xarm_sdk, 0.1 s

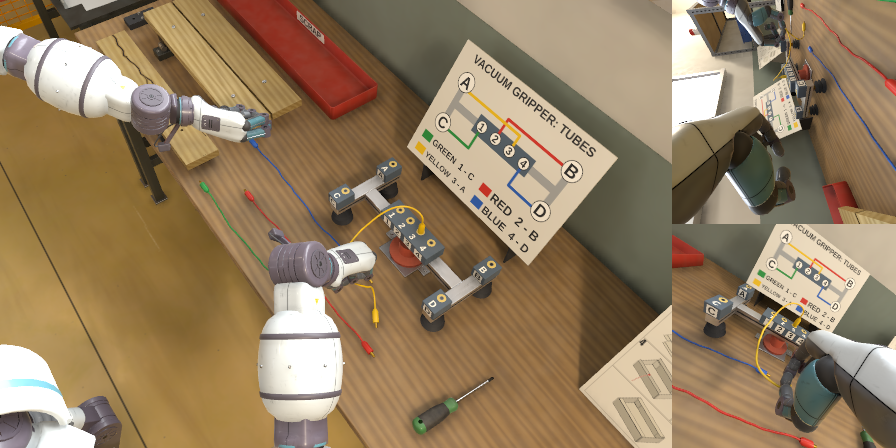R 703 -143 99, 4 2 -100, 100 -7 4, 0, tips 25 48 134, 29 64 136, 9 56 78. L 755 295 194, 88 24 -41, -31 95 -10, 9, tips 24 -37 133, 26 -79 136, 8 -54 92. Camera 321 -635 1229, 32 46 -83, 82 -57 0
right.set_servo_cartesian([702.8, -142.7, 98.9, 177.6, -1.4, 85.8])
right.set_gripper_position(0)
right.move_thumb(24.7, 47.9, 133.7)
right.move_index(28.7, 64.4, 135.6)
right.move_middle(8.5, 56.2, 78.4)
left.set_servo_cartesian([754.5, 294.7, 193.9, -165.9, 64.9, -149.1])
left.set_gripper_position(63)
left.move_thumb(24.0, -37.4, 133.3)
left.move_index(26.2, -79.0, 135.5)
left.move_middle(8.4, -54.3, 92.4)

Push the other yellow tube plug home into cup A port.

right.set_servo_cartesian([709.9, -129.0, 75.4, 177.5, -1.9, 86.4])
right.move_thumb(25.2, 56.2, 128.9)
right.move_index(29.7, 56.3, 130.9)
right.move_middle(8.5, 56.2, 78.3)
left.set_servo_cartesian([754.5, 294.5, 194.0, -165.9, 64.9, -149.1])
left.set_gripper_position(66)
left.move_thumb(23.5, -37.5, 133.3)
left.move_index(26.2, -78.9, 135.5)
left.move_middle(8.4, -54.8, 92.1)
